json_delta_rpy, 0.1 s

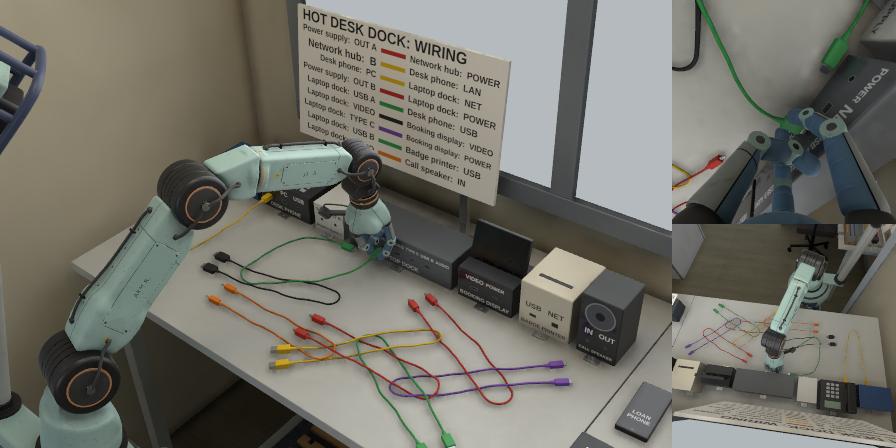R 614 -163 45, 14 1 -99, 99 0 14, 22, tips 0 28 102, 14 5 148, -13 5 148. Base. Camera -504 -1129 1179, 59 56 -58, 65 -75 -7

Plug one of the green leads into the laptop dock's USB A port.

{"arm": {"position": {"x": 1.2, "y": 0.0, "z": 0.1}, "grip": 0.05}}
